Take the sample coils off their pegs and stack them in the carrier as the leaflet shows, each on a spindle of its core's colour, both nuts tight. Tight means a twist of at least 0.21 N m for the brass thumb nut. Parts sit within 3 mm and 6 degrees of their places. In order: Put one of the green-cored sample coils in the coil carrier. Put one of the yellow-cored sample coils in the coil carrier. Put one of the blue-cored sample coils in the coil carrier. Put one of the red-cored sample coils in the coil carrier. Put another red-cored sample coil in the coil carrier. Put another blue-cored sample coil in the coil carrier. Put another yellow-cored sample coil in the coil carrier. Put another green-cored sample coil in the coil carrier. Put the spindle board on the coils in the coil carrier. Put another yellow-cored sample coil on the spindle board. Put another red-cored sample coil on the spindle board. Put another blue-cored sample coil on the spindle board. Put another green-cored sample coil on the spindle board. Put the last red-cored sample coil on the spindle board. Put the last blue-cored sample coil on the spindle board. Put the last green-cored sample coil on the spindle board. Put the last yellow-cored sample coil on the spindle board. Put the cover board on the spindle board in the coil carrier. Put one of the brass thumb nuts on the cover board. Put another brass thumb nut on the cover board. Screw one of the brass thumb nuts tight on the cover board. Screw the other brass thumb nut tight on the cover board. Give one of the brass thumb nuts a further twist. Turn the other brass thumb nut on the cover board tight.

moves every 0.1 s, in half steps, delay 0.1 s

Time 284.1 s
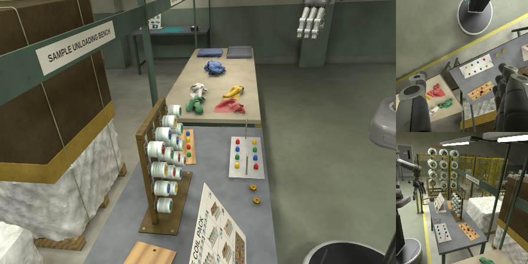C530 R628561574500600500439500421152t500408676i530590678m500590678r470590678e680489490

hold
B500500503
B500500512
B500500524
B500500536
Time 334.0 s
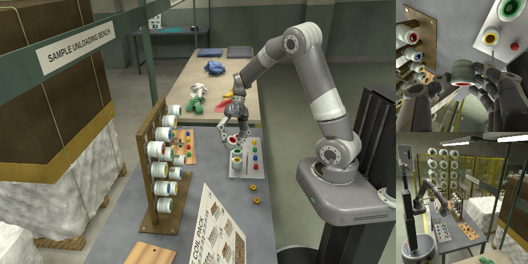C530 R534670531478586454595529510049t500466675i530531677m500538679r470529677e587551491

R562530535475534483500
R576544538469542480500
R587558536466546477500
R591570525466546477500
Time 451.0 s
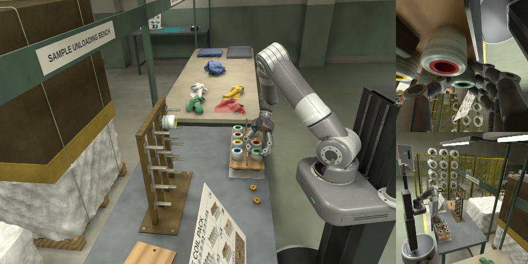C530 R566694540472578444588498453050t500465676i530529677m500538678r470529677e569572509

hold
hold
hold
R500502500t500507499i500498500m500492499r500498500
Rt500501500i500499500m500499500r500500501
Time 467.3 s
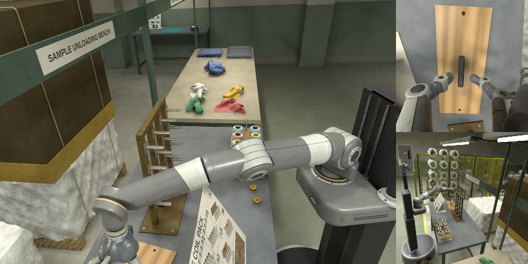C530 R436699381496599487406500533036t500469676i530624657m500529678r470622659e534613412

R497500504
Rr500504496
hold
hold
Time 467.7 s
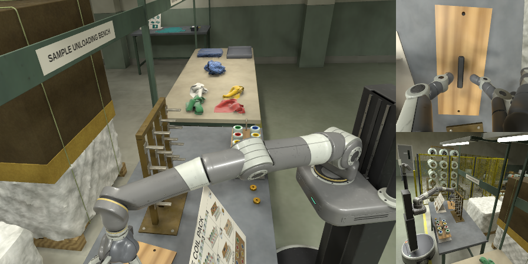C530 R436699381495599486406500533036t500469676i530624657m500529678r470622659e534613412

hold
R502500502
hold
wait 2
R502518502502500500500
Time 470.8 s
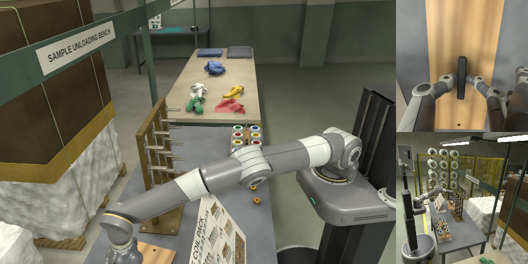C530 R437712382495599488406500533011t500481675i530617663m500515678r470617663e533618411

R502434500i500492505r500492505
R504416501i500492505r500492505
R506400499i500492505r500492505
R511388498i500492505r500492505
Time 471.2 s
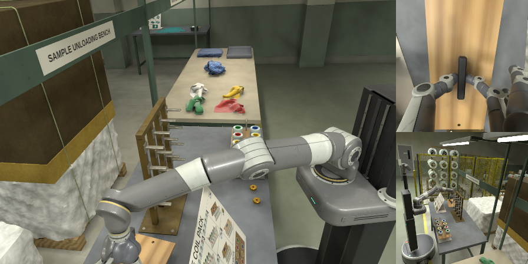C530 R437699382495599487406500533011t500481675i530607670m500515678r470607670e535610411

R512384500e518454500
R516384501
R520384502
R521384506
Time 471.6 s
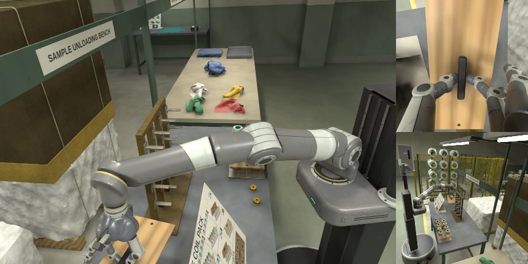C530 R439674382495599487406499533011t500481675i530600675m500515678r470600675e540599411

R522384511
R524386513
R528386514
R531386519
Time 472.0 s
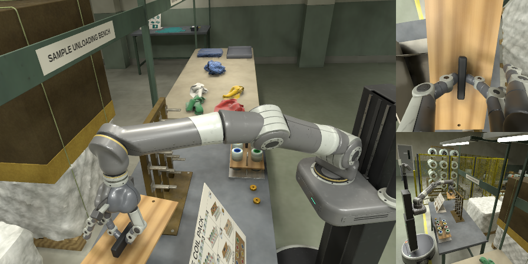C530 R444652383495599487406499533011t500481675i530599675m500515678r470599675e544588414

R532388521
R534390525
R537394530
R541396537
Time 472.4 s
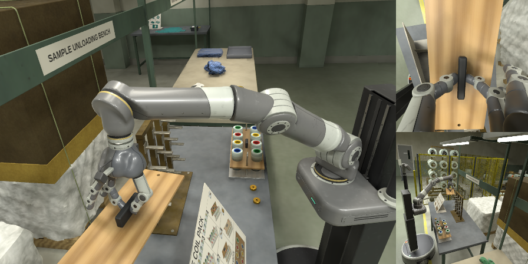C530 R450628387495599487406499533011t500481675i530599675m500515678r470599675e549578418

R545398542
R546402546
R549408551
R551412559
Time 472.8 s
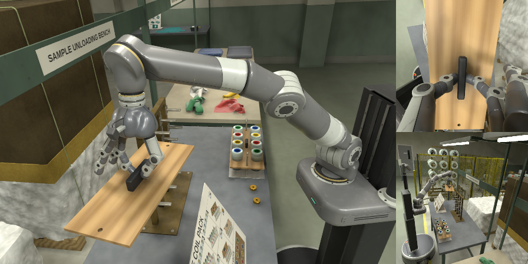C530 R460603396495599487406499533011t500481675i530599675m500515678r470599675e555569423

R554418566e538460524
R557426573
R560436576
R562444584
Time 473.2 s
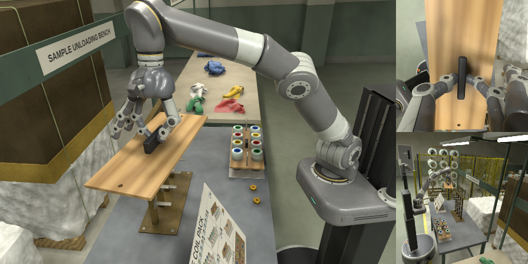C530 R472585410495599487406499533011t500481675i530599675m500516678r470599675e565559429

R564454588
R561464592
R560474594500498498500
R560484598500496498500
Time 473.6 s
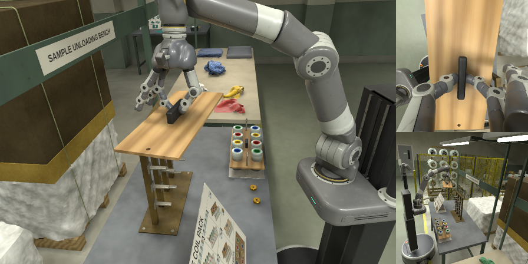C530 R486575429495599487406499533011t500481675i530599675m500516678r470599675e579548438

R561492600502494498500
R561500602502494498500
R559508600502494498500
R555514601502494498500
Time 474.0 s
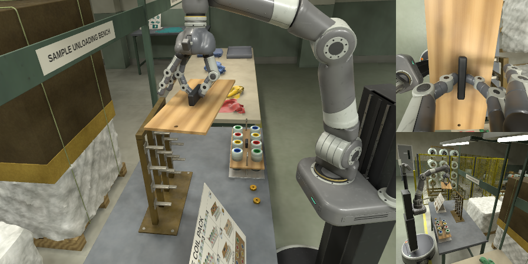C530 R499574450495599487405499530011t500481675i530599675m500516678r470599675e593542448

R553520601500492498500
R553528599500492498500
R552532596502494498500
R550534594502494500500
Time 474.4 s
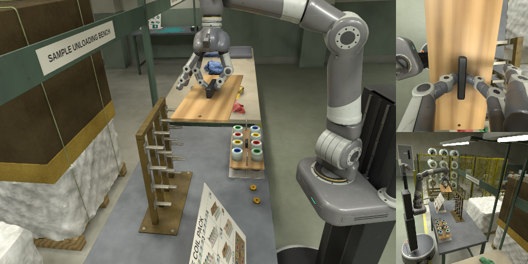C530 R510578470496599486403500525011t500481675i530599675m500516678r470599675e605540456

R548538594500494500500
R546544593500494498500
R544548593502494498500
R545550591502494500500
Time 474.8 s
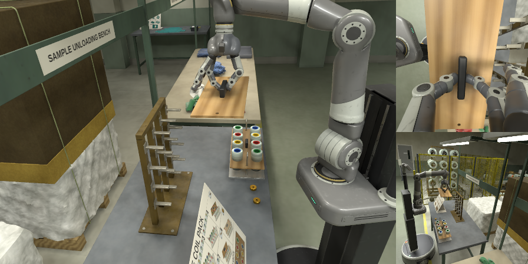C530 R523588493497599486402500520011t500481675i530599675m500516678r470599675e612539461

R545552591502494500500
R543556590
R540560586500496500500
R538562583
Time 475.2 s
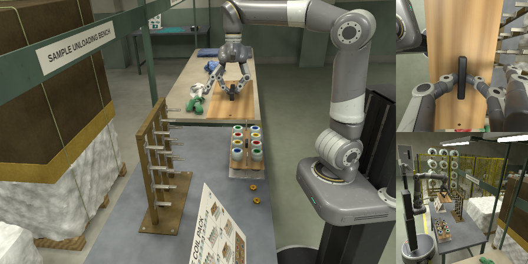C530 R533600513498599486401500515011t500481675i530599675m500516678r470599675e612539462

R538562583502498500500e448506494
R536566583e436510495
R535568581
R537572581
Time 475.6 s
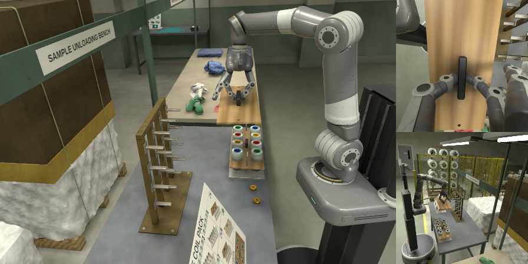C530 R541615532498599486401500513011t500481675i530599675m500516678r470599675e599541461

R535574581
R532576576
R530580573
R529584569
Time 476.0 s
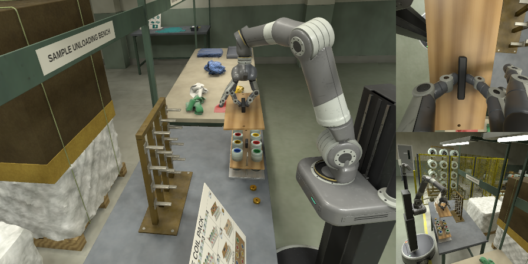C530 R548630547498599486401500513011t500481675i530599675m500516678r470599675e583546467

R527586567
R525590560e448542553
R520592551
R511588535
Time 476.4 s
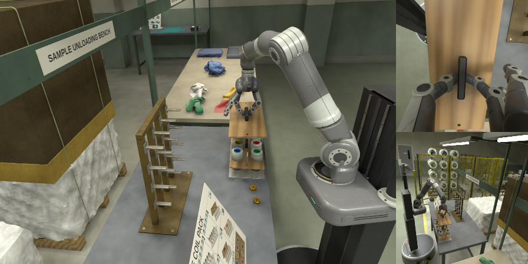C530 R556652564498599486401500513011t500481675i530599675m500516678r470599675e570555480

R508576520
R503556507
R498538500
R496518497
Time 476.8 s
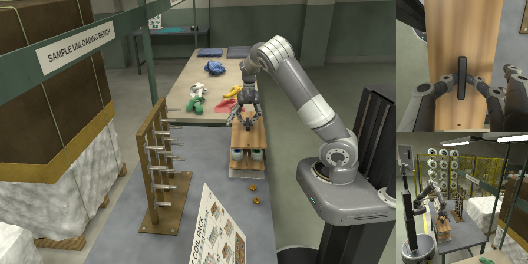C530 R558669570498599486401500513011t500481675i530599675m500516678r470599675e565562488

hold
hold
hold
hold
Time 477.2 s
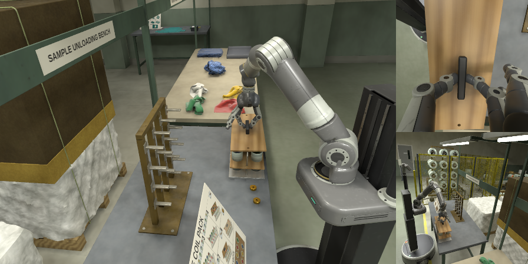C530 R558672569498599487401500513011t500481675i530599675m500516678r470599675e564562488

R498498500
Rt500521491i500499500m500467482
hold
hold
R500502498i500498501
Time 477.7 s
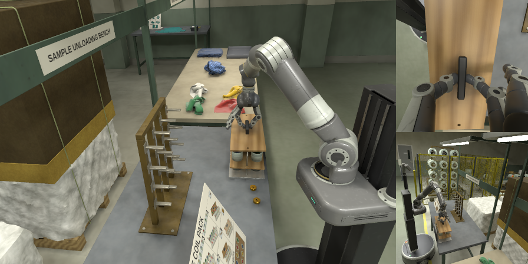C530 R557672569498599487401500513011t500481675i530598675m500515678r470599675e564562488

R502508498502500502500
R502510498501502504500
R502508498499502504500
hold
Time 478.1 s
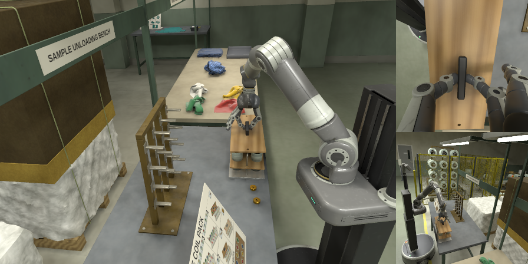C530 R558673569496599487401498514011t500481675i530596676m500515678r470599675e564562489

R500500500500500502500
hold
hold
R500502498
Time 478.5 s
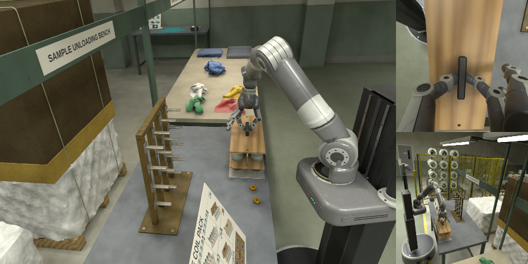C530 R558674569495599487401497514011t500481675i530596676m500515678r470599675e564562489

R500508498
R500510500e490508500
R500510500
R500510500
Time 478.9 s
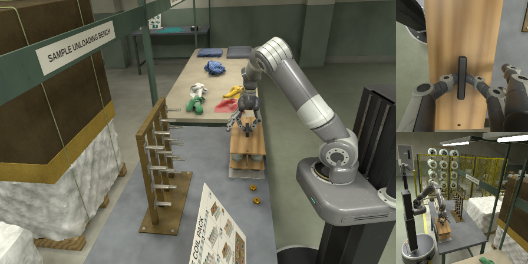C530 R558676569495599487401497514011t500481675i530596676m500515678r470599675e563563490

R502508500
hold
hold
hold
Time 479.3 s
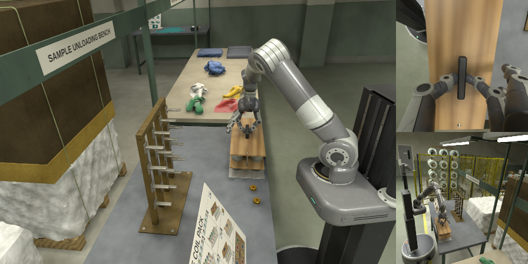C530 R558678569495599487401497514011t500481675i530596676m500515678r470599675e563564490

R500508500
R500518500502500500500
R500518500
R500512498
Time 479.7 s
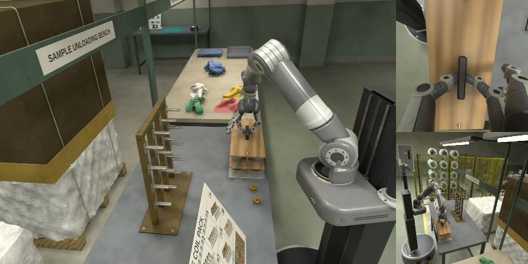C530 R558680569495599487401496514011t500481675i530596676m500515678r470599675e562565491

R500506498
hold
R500500500
hold
R500502500t500516494i500499500m500474488
Rt500506498m500491497
Rt500499500i500501500m500501500
Rt500498500i500501500m500502500
R500500500t500497500m500503500
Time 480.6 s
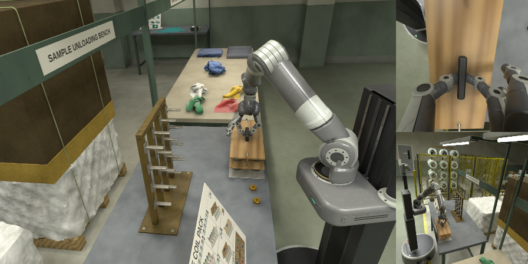C530 R558682569494599488401496514014t500480675i530596676m500517678r470599675e562566491

R498486500t500496500m500503500
R498468500t500487500i500513492m500513500r500512492
R498444500t500484500i500521487m500516500r500515491
R498428500t500488500i500520487r500516490
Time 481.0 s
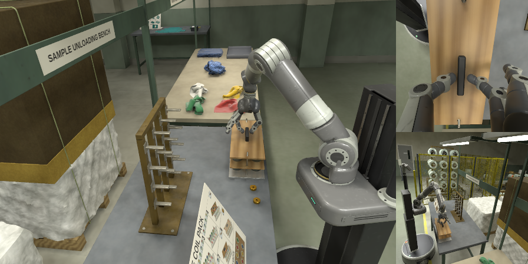C530 R558677569494599488401496514030t500472676i530603673m500525678r470605672e563564490

R500420500i500515489r500514490e521476478
R502424500i500509493r500507494
R502444498i500506495r500505496
R502464500i500503497r500505496
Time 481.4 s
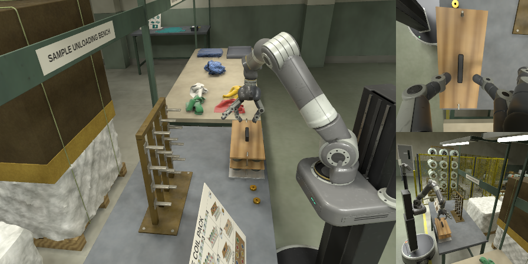C530 R557663569494599488401496514049t500463676i530621660m500535678r470619662e568558485

R500484500
Rr500504496
R500500500i500501499
hold
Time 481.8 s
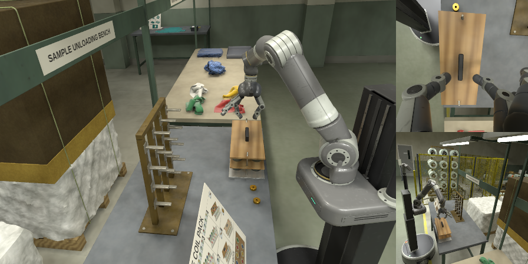C530 R558658569494599488401496514049t500463676i530624657m500535678r470623658e570557484

hold
hold
B500500505
B500500519
B500500537
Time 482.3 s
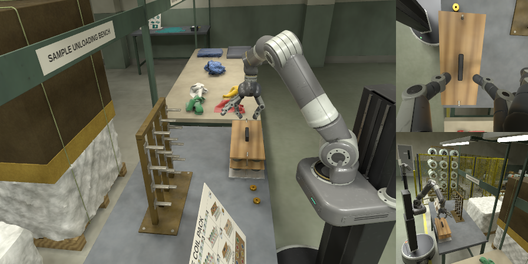C530 R557658569495599488401496514049t500463676i530624657m500535678r470624657e570557484

R497500497500498498500 B500500549
B500500550
B500500542
B500500524
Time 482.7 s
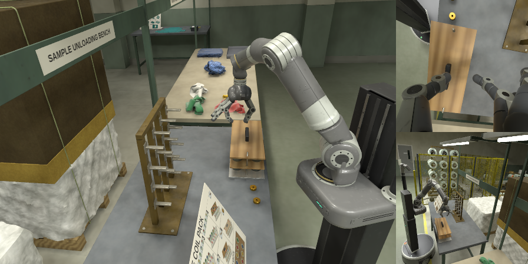C530 R543658557497599487400497500049t500463676i530624657m500535678r470624657e566557475

B496500508
R503500503 B485500501
B471500502
B458500504
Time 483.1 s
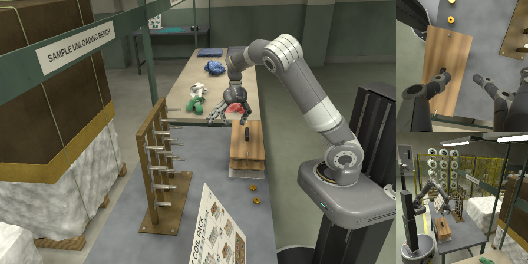C530 R541658554498599487400498495049t500463676i530624657m500535678r470624657e568557473

R504498500 B448500505
B445500506
B447500506
B454500505
